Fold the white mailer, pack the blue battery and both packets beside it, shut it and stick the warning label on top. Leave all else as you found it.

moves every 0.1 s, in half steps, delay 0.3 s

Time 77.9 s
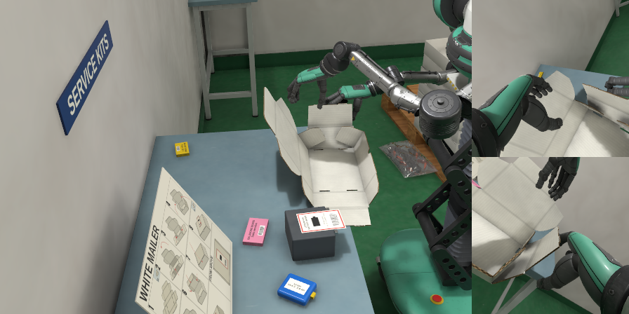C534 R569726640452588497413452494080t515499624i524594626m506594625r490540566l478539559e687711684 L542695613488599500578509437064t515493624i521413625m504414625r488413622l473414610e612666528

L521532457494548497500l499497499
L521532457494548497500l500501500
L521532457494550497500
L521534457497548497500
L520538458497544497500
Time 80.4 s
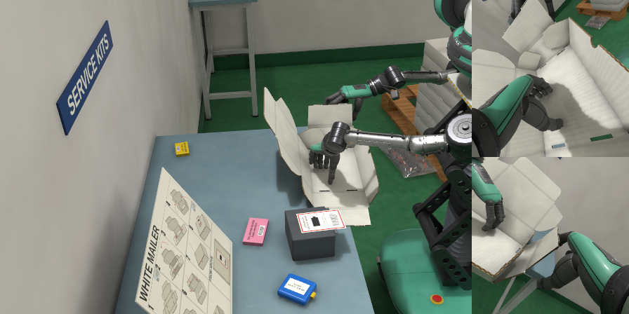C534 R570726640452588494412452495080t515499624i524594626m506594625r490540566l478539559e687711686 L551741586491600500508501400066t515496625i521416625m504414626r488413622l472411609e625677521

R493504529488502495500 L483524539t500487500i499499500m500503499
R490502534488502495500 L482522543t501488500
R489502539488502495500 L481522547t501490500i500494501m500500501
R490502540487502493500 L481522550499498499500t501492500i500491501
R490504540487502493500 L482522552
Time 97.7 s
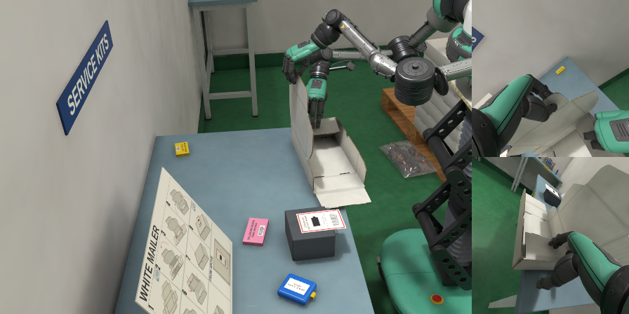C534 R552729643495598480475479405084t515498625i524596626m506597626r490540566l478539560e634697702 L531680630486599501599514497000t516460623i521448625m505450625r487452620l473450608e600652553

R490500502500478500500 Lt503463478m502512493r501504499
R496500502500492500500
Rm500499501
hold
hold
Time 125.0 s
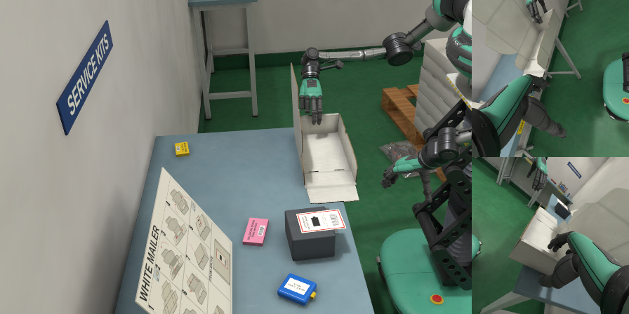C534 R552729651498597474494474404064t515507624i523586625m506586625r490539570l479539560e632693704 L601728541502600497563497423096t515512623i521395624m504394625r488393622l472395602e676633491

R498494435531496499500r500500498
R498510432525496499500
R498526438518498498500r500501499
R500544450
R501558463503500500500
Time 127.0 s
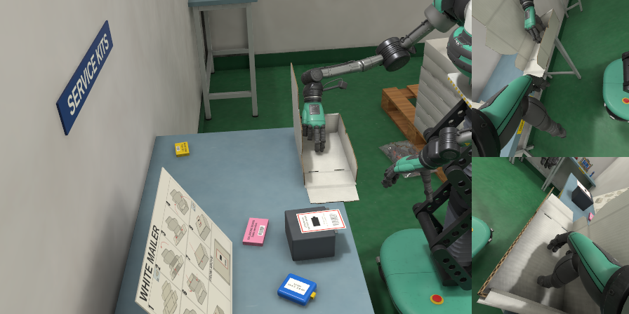C534 R552743630500600500497500400065t516506625i524585626m506586625r490540567l479539560e624693689 L602728541502600497563497423096t515512623i521395624m504394625r488393622l472395602e676633491

Rt498506500 Lt502518492i503489495m501481494r497482491l494495497
Lt502516492i503491495m501481491r497483490l495495496
Li502490493m500483490r498484488l497495496
Rt498506500 Li501490493m500486491r498484487l498495495
Li501489492m500491495r499488489l498494494
Rt498507500 Li501488490m500494497l498494494
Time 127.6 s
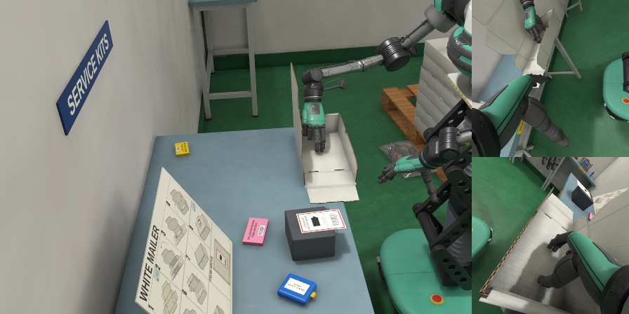C534 R552743630499600500497500400065t515506624i524586625m506587625r490540567l479539560e624693689 L602728541502600497563497423096t517529616i524380617m505369617r484370611l466388597e676633491

Li501489490m500495498l497492491
Li501490490m500495497
Li501493492m500495496
Rt498508500 Lm500494495
Rm501500501 Lm500495496
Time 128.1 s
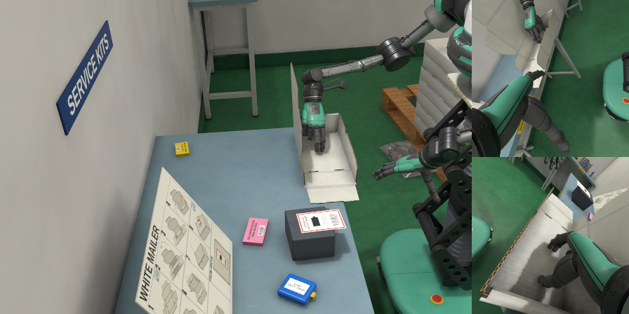C534 R552743630499600500497500400065t515506624i524586625m506587625r490540567l479539560e624693690 L602728541502600497563497423096t517531614i526362603m504354608r483355598l462379587e676633491

Lm500497497
Lm500499499
L494500500
R501526501501498499500 L492500500
Rt497509500
Rm500499501
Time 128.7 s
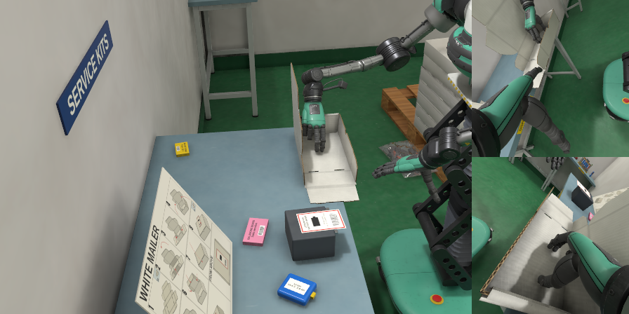C534 R552743630499600500496500400065t515506624i524586626m506587625r490540567l479539560e624693690 L602728541502600497563497423096t517531614i527357597m504347602r483355598l461377585e676633491

L496502499
hold
L498510520500498500500
L502526557500494500500
Rt498505500 L502536583500492500500
L501538591500492500500
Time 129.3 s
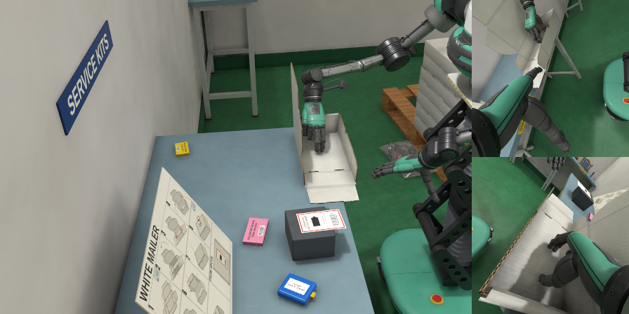C534 R552743630499600500497500400062t514509624i524587625m506586625r490540567l479539560e624693689 L601728541502600497564497423096t517531614i527357597m504347602r483355598l461377585e675634490

Rt498504501i500502499 L487534575499496499500
L466524548497504497500
Rt499503501m501500501 L441512516496514496500
Ri500499500 L419502493493524496500
Rt499503500i500498501 L410496485491530495500
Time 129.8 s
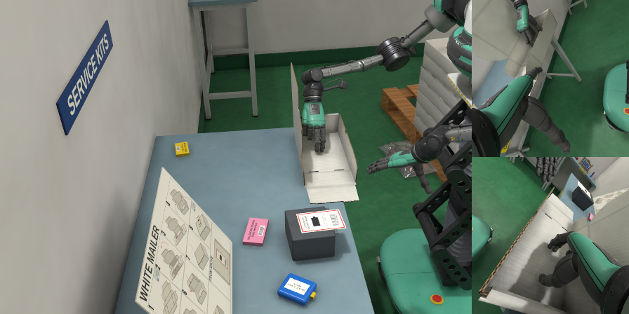C534 R552743630499600500497500400063t514509624i524588625m506586625r490540567l479539560e624693689 L601737561503600497567496426096t517531614i527357597m504347602r483355598l461377585e663647491

L412492492490534493500r498500499
Rt499502500 L418492503488536492500r497499498
Rm500502501 L424492514487536493500r496499497e421530538
Rt499502500i500499500 L429494527484536496500m499499499r499499499
L432498541481536496500m498498497r501500501
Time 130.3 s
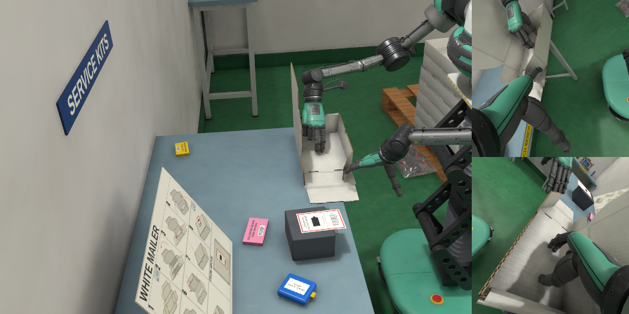C534 R552743629499600500497500400063t515509625i524587625m507585625r490540567l479539560e624693689 L581736559506599488546486412096t517531614i527357597m505347602r483356598l461377585e647658497

Ri500499500 L441504555483532495500m498497496
Rm500503501 L453508565484530496500m498496495
Rt499501499 L476510567487524499500m500498498
L504510564492518500500i500498498m501501501
Ri500498500 L516508545494512500500i501497497m501502503
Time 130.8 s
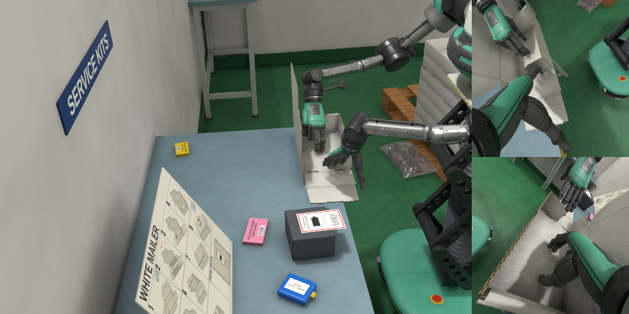C534 R552743629499600500497500400063t515508625i524587625m506585625r490540567l479539560e624693689 L564736569505596472515472405096t517531614i527358598m503346600r482355597l461377585e625665512

Rt499501500m500503501 L511506521
Rm500504502 Li503498498
Li503500500
Rt499500501i500497500 Li503502502
Li502500499
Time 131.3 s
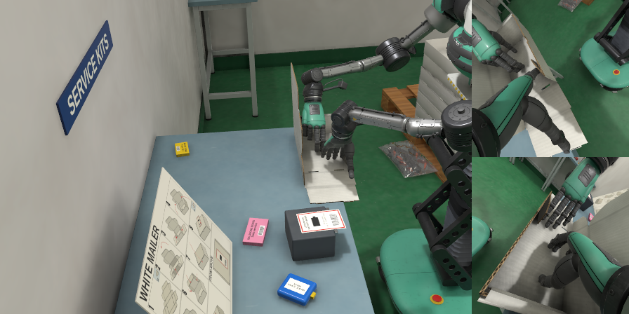C534 R552743630499600499497499400063t515508624i524587625m506585625r490540567l479539560e624693689 L564737580501594466503466406096t517531614i526355595m504346601r482355597l461377585e620666518

Li500499498
R503526506t500500501i500501500m500505501 L492496482503496500500i499500498
L483486451506486500500i497501501
Rt500499501 L483478427507480501500i497503503e531476458
Ri500501500m500505501 L494476415506478500500i498502504
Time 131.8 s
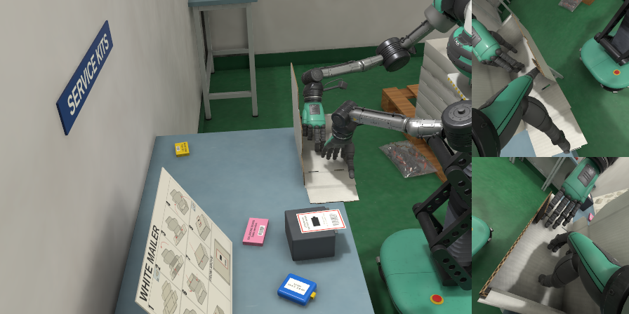C534 R552743630499600500497500400062t515508624i524584625m506585625r490540567l479539560e624693689 L564737580501594466504466406096t517531614i528355595m504346601r482355597l461377585e621666517

Rt500498500 L495474414499478499500i500501502
L486472416491476497500i501500500
Ri500501500 L466472425488476495500i502499499
Rt500497500 L448476435488478495500
Rm500506501 L429486450487482496500
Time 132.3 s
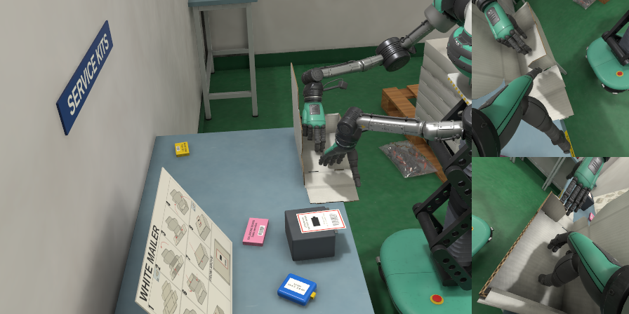C534 R552743630499600501497501400062t515509625i523585625m506586625r490540567l479539560e624693689 L563731559507595469521469407096t517531614i525357598m504346602r482355597l461377585e630660506

Ri500502500 L414494466487486496500
Rt500496500 L405502482490490496500
Ri501502500 L406506495494492497500
L424514517499496501500
Rt501496500 L451522544506502505500e464504554
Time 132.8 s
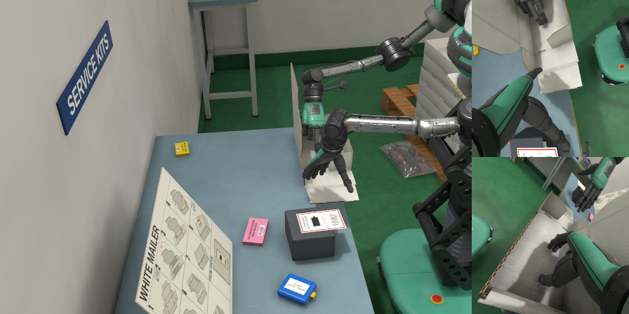C534 R552743630499600500497500400062t515509625i523586625m506586625r490540567l479539560e624693689 L547726545517591462536459416096t517531614i527356597m504346602r482355597l461377585e619660516

L482528557510506507500
Rt500495500 L515528552514504508500
Rm500507502 L545524539512496505500
L570514527504486501500
Ri500501501 L582502530497476497500
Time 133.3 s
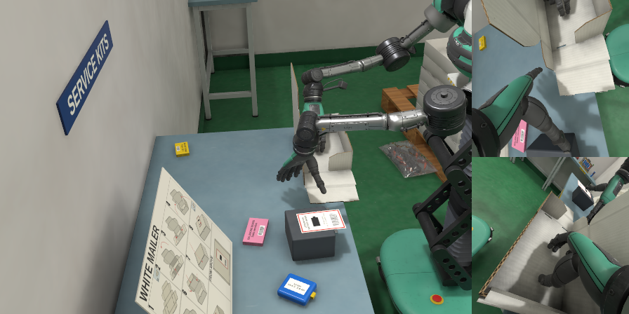C534 R552743630499600500497500400063t515509624i524587625m506586625r490540567l479539560e624693689 L534730553515593466537463415096t517531614i527356597m504346602r482355597l461377585e613662526

Rt501495500 L582494541490472493500
Rt501495500i499500500m500508501 L576490554487470491500i502499498
Rm500509501 L569488561487468488500i504498497
Rt501494500 L554490572488468489500i505498496e486496512
Ri500499500 L533494582491466489500i505500498e470502532
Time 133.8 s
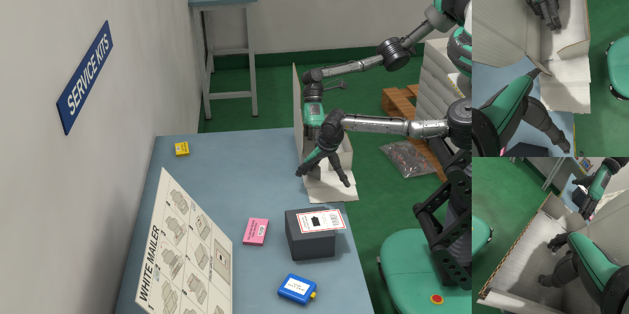C534 R552743629499600500497500400063t515508624i524587626m506585626r490540567l479539560e624693689 L554731563521592468552462424096t517531614i525356597m504346602r482355597l461377585e623662513

Ri500499500 L513500589494466492500i503501501e462510547
L497506585497464494500i500502503e462514555
L486508577498466496500i497504506
Rm501509501 L475508565499470499500i495502504m501500500
Ri500498500 L478510545500480500500i497500500m502500499
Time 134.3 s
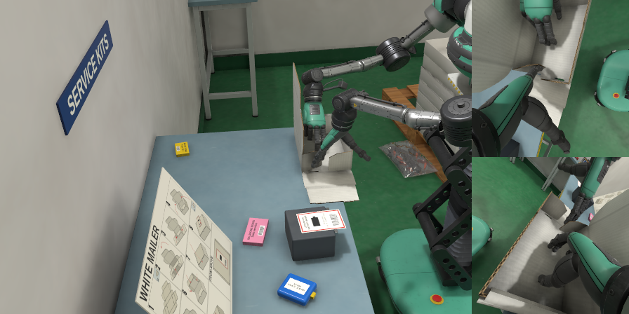C534 R552743629499600500497500400064t515508624i524587625m506586625r490540567l479539560e624693689 L565729581537588469567452444096t517531614i530356595m504346602r482355597l461377585e618663519

Rt501494500 L487506520m503499497
Rt501493500m500508501 Li501498497m502498496
Li501495494m501497495
Rm500507501 L497500500500500500500m499496496
Lm498501502
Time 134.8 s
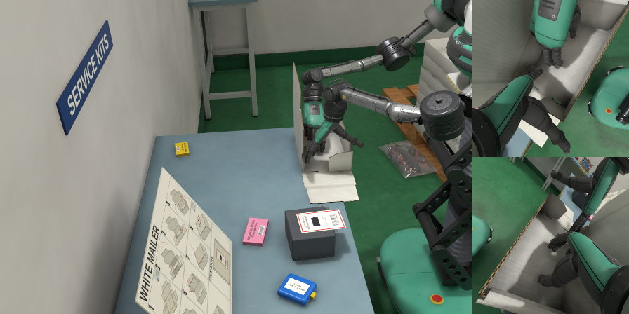C534 R552743629499600500497500400064t515508624i524587625m507587625r490540567l479539560e624693689 L562731595545587477577450461096t517531614i526359601m506348602r482355598l461377585e611666530

Li500500499m496505508
Rm500506501 Li500501501m495506508
Li500502502m496505506
Rm500505501 Lm500499499r501499499
Lm503496495r501499498
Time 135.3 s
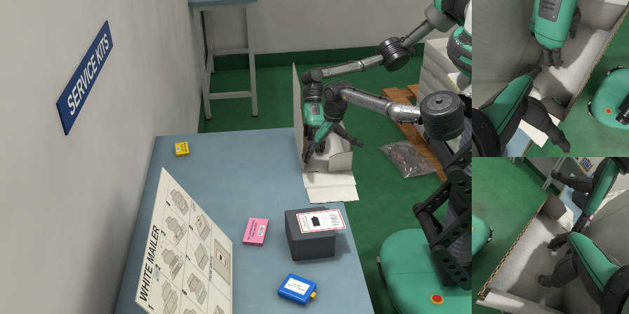C534 R552743629499600500497500400065t515507624i524586625m507588625r490540567l479539560e624693689 L562731595544587477577450461096t517531614i527355595m503348604r482355598l461377585e611666530

L498502496500502500500r501498496
L509504470500514500500m503494492
Rm500504501 L520504440500528500500m502494492r499498497
L516506422501536501500m501494492r499499499
L500508418503536503500m500494492r499501502
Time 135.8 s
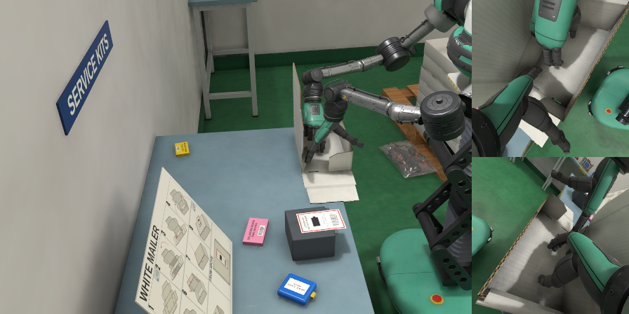C534 R552743629499600500497500400065t515507624i524586625m507588625r490540567l479539560e624693689 L562731594544587477577450459096t517531614i527356597m504350606r483355597l461377585e613666528

L484510417506534505500m499495493
L476510420510532507500m499497496r500501502
Rt501494499m499504501 L474504422516528512500m499499499
L482498423520524516500e549482447
Rm499503501 L503492426523516519500m500501500
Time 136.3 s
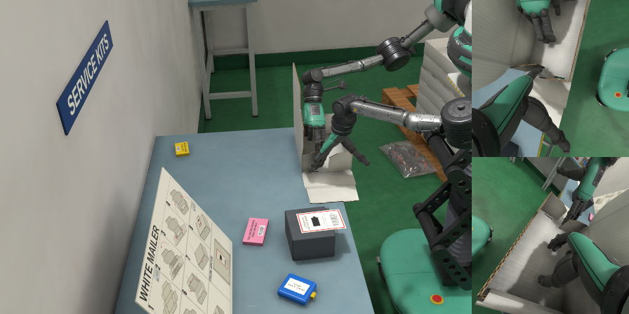C534 R552743629499600500497500400065t515507624i524586625m506587625r490540567l479539560e624693689 L563733573531589467562455436096t517531614i527357597m505344600r482355596l461377585e623663514

Rm499503502 L524486430528508520500m500501501
L545488440530502520500m500502502
Rt502495501 L559494451528498520500
Rt502496501m500503502 L572504466525494517500
L581512477523490516500
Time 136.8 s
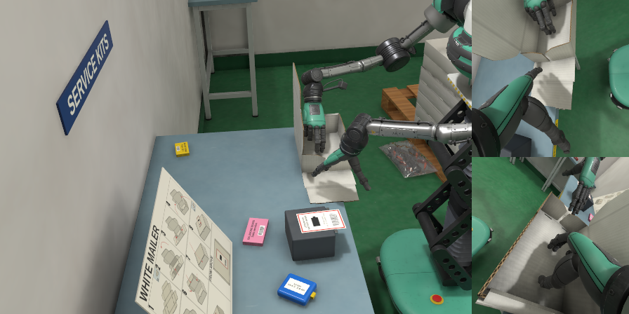C534 R552743629499600499498499400065t515506624i524586625m506587625r490540567l479539560e624693689 L564731554511598484556481420096t517531614i527357597m504345600r482355597l461377585e642657498

Rt502496500i500501500m500503501 L586516484525490515500
L580514484523490513500
Rt502496500 L546508488513492509500
Rt502496500 L514506497
Rm500502501
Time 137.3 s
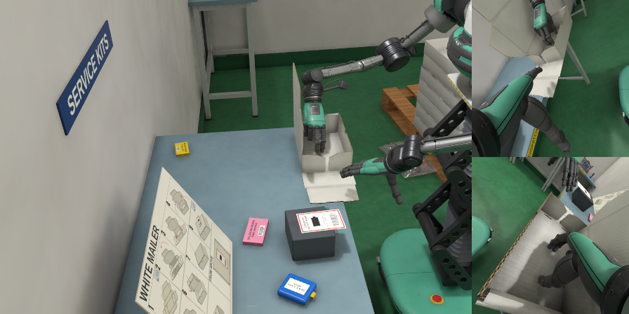C534 R552743629499600499498499400065t515507624i524586625m506587626r490540567l479539560e624693689 L584733547494600507562509422096t517531614i527357597m504346601r482355597l461377585e666643490

L496502502
Rt502497500
hold
hold
Rm500501501
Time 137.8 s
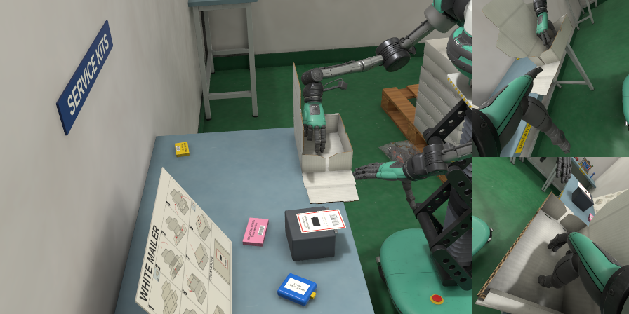C534 R552743629499600500498500400065t515507624i524586625m506587625r490540567l479539560e624693689 L589734546491599510564514424096t517531614i527357597m504346601r482355597l461377585e667642490

hold
Rt502498500
Le501502501
hold
Rt502498501 Le501502501
Rm500500501 Le500500500
Le500500500
Rt502498500e506502500 L507510501501496501500e514510499
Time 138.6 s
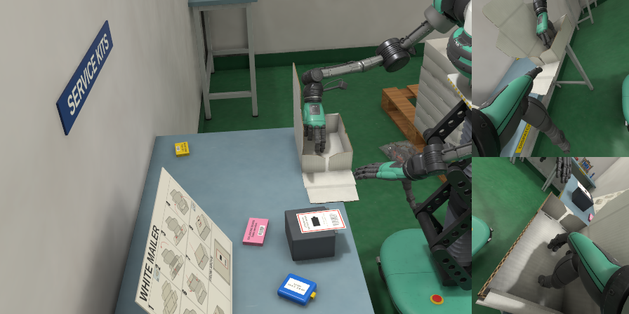C534 R552743629499600499498499400065t515507624i524586625m506587625r490540567l479539560e624694689 L588734546491599510564514424096t517531614i527357597m504346601r482355597l461377585e668642490

L531532502501488501500e524508501
Rt501501500i500499500m500499500r500500499 L552552502503480503500e530506500
Rt500507500i500496500m500496500r500500498l500500498 L560560503504478501500e526506502
Rt500508500m500495500r500500497e506504500 L551550501503482503500e521510501
Rt500506500i500497500m500496500r500500497l501500497 L535544503501486501500e514516502
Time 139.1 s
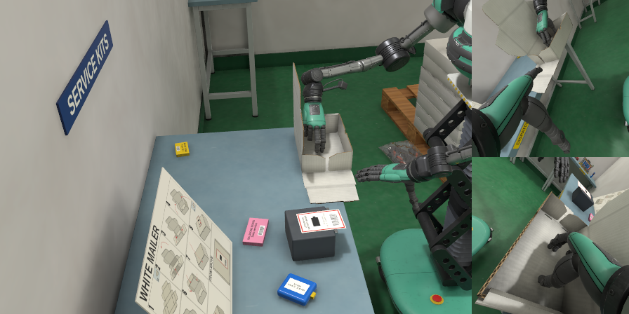C534 R552743629499600500498500400065t515507624i524586625m506587625r490540566l479539560e624693689 L594739546489599511569516429096t517531614i527357597m504346601r482355597l461377585e671643490

Rt500505500r500500497e506504500 L521544506500486500500
Rt501504500i500498500m500498500r500500497l500501498 L512544508500488497500
Rt501503500r500501498 L503540511500488500500
Rt501502500i500498500m500499500r500501500 L508554515500488500500
Ri500499500l500500501 L496552516500488500500e427518511
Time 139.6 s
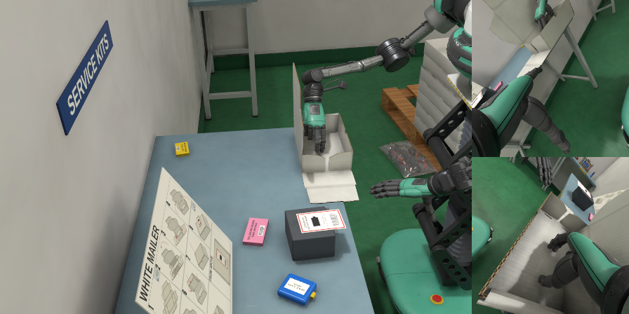C534 R552743629499600500497500400064t514508624i524587625m506587625r490540562l479539556e624693689 L602750547486598510578518440096t517531614i527357597m504346601r482355597l461377585e672646490

Rr500500502 L483542512499490499500e442522512
Rt501501501l500500502 L471526508500492500500e461518510
L456510506500496500500e473514508
Rr500500501 L449498502e482506505
L450488500e489502503
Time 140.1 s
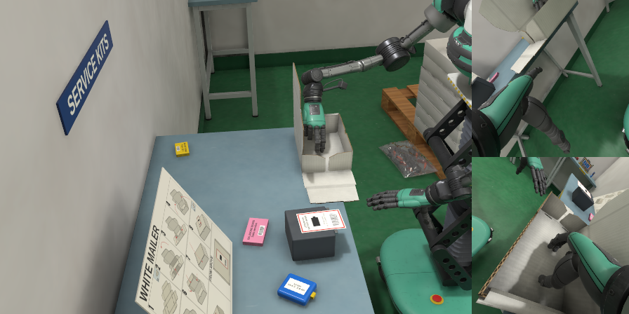C534 R552743629499600500497500400064t515508624i524587625m506587625r491541563l479540557e624693689 L600762550485598509584518448096t517531614i527357597m504346601r482355597l461377585e655650493

L458476502
L473464500
L483452498500504500500
Rl501499501 L487446493500514500500
Rr500500501 L484448494500518500500
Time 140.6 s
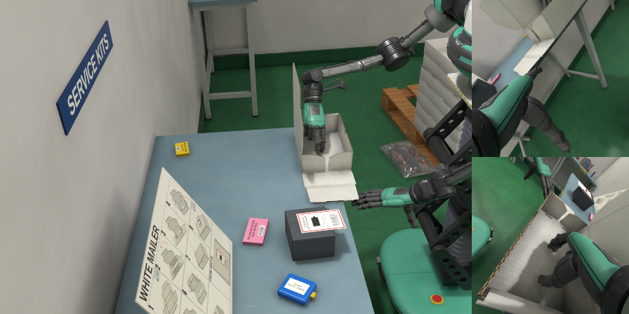C534 R552743629499600500497500400064t515507624i524587625m506586625r491541564l478540558e624693689 L590757550485598509584517449096t517531614i527357597m504346602r482355597l461377585e653649493

L483460495500518500500
L483468501503518500500
L486474498501516499500m500499498
L486476495499516499500i500499499m500498498e511498500
L479470497497520497500i500498498e507502501
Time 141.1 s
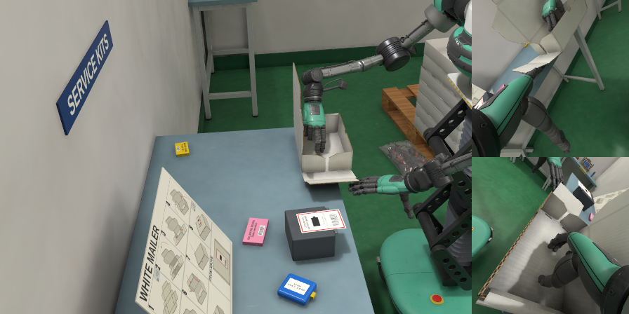C534 R552743629499600500497500400064t515507624i524587625m506586625r491541565l479539559e624693689 L587745549486598512575518437096t517531614i527357598m504347602r482355597l461377585e659644491

L469464498496530496500i499497496m500499500e492500503
L458454502497536497500i499496494m500501501e476498505
L451454506497538497500i499495493m500502502e462500508
L448458509496538496500i499495493m500499498e451498512
L447464513494538495500i500497496m500496495e437498518
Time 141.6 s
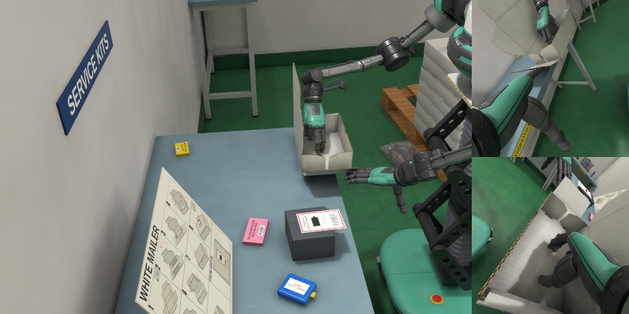C534 R552743629499600500497500400064t515507624i524587625m506586625r491541565l479539559e624693689 L581736548491599511559515420096t517531614i527357597m504345601r482355597l461377585e658644492

L444466519493538496500i500501502
L443466523491538497500i501505507
L443466526489538498500i502505507
L443468529487536496500i501503504m500495493
L456476524489528498500i500500499m500495492
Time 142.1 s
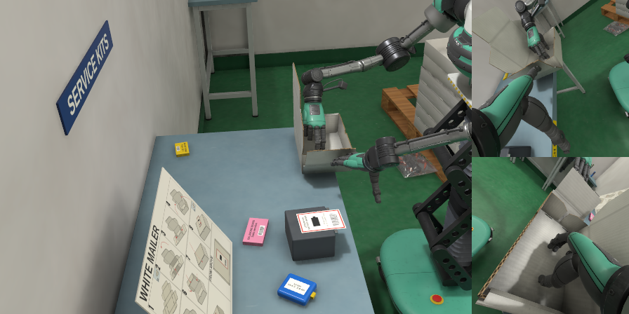C534 R552743629499600500497500400064t515507624i524586625m506586625r491541565l479539559e624693689 L567726551497600507527508404096t517531614i526355595m504346602r482355597l461377585e641643497

L476488514i499498498m499495492
Lm499495492
Li500499499m499495492
Lm499495492
Lm499495492
